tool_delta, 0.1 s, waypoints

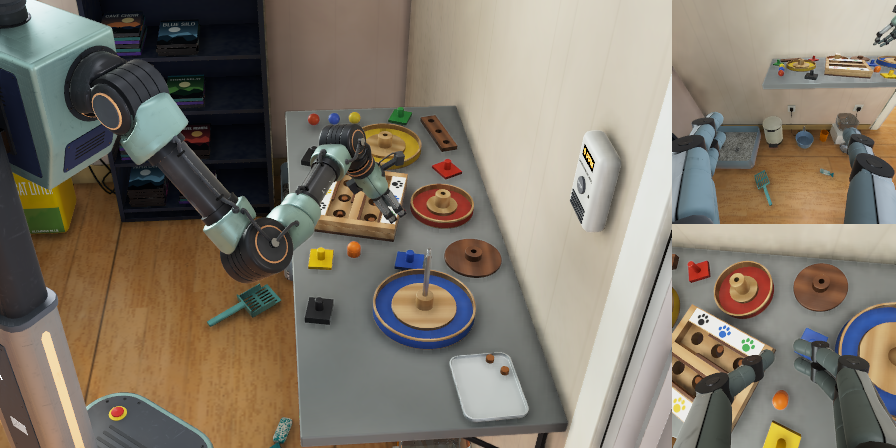R 122 1084 1398, 46 86 24, 33 9 -94, 21, tips 0 -19 145, 12 18 147, -12 19 147. L -554 1074 1847, 94 34 10, 8 8 -99, 126, tips 0 75 145, 12 -74 147, -12 -74 147. Base. Camera 1213, 0 63 78, 100 0 0

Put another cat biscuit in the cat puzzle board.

R543563512498500499499t500500500i500499500m500500500 L500500500 B500500500
